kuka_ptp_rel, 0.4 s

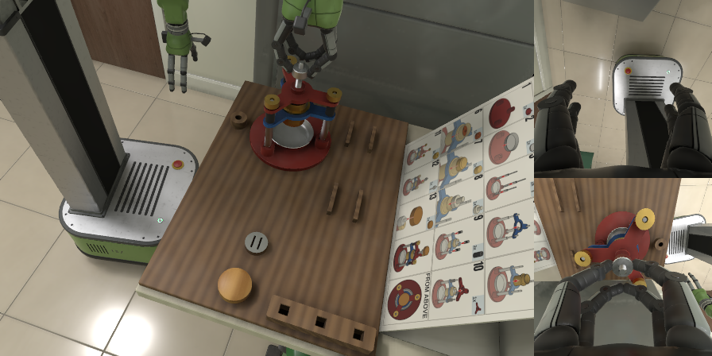R joints 0 0 84 22 131 133 -39, 556 -196 1064, 0 0 -100, -98 17 0, 23, tips 18 -20 146, 18 19 146, -18 6 141, -18 -5 141. L joints -16 -29 1 93 158 77 -96, 209 161 696, 0 0 -100, 0 -100 0, 126, tips 18 74 147, 18 -74 147, -18 -74 147, -18 74 147. Torso joints 836. Base. Camera 536 -793 1526, -2 58 -81, 99 12 6

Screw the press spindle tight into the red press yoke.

R: PTP_REL {A1 0.75, A2 4.18, A3 -9.23, A4 7.84, A5 -3.63, A6 5.12, A7 37.05}
R: GRIP(6.9)
R: SET_thumb({thumb_x 0.0, thumb_y 4.1, thumb_z -1.8})
R: SET_index({index_x 0.0, index_y -4.4, index_z -2.8})
R: SET_middle({middle_x 0.0, middle_y -2.5, middle_z -1.0})
R: SET_ring({ring_x 0.0, ring_y 1.9, ring_z 0.1})
